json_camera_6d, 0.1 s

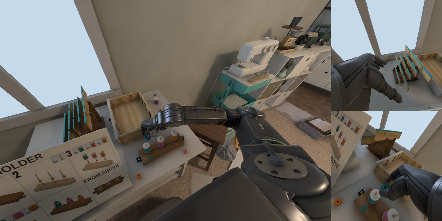R -92 120 513, -22 83 51, -74 -48 47, 7, tips 13 25 104, 13 52 105, 6 38 53, -8 35 47, -18 35 43. L -500 45 279, 36 36 86, 68 52 -51, 81, tips 13 10 103, 18 -89 104, 3 -90 105, -11 -90 102, -24 -88 86. Base. Head -26 46. Camera 603, 0 -70 -72
{"right": {"position": [-0.092, 0.120, 0.513], "rotation": [-0.637, 0.279, -0.719, -0.740, -0.482, 0.469], "gripper": 0.007, "thumb": [0.013, 0.025, 0.104], "index": [0.013, 0.052, 0.105], "middle": [0.006, 0.038, 0.053], "ring": [-0.008, 0.035, 0.047], "little": [-0.018, 0.035, 0.043]}, "left": {"position": [-0.500, 0.045, 0.279], "rotation": [0.633, -0.772, 0.055, 0.683, 0.523, -0.509], "gripper": 0.081, "thumb": [0.013, 0.010, 0.103], "index": [0.018, -0.089, 0.104], "middle": [0.003, -0.090, 0.105], "ring": [-0.011, -0.090, 0.102], "little": [-0.024, -0.088, 0.086]}, "base": [0.000, 0.000, 0.000], "head": [-0.453, 0.798]}

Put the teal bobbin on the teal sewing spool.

{"right": {"position": [-0.095, 0.139, 0.516], "rotation": [-0.630, 0.279, -0.725, -0.746, -0.475, 0.466], "gripper": 0.000, "thumb": [0.014, 0.036, 0.101], "index": [0.015, 0.041, 0.102], "middle": [0.006, 0.037, 0.054], "ring": [-0.008, 0.035, 0.048], "little": [-0.018, 0.035, 0.043]}, "left": {"position": [-0.500, 0.045, 0.279], "rotation": [0.633, -0.772, 0.056, 0.683, 0.523, -0.509], "gripper": 0.081, "thumb": [0.013, 0.010, 0.103], "index": [0.018, -0.089, 0.104], "middle": [0.003, -0.089, 0.105], "ring": [-0.011, -0.090, 0.102], "little": [-0.024, -0.088, 0.086]}, "base": [0.000, 0.000, 0.000], "head": [-0.456, 0.797]}
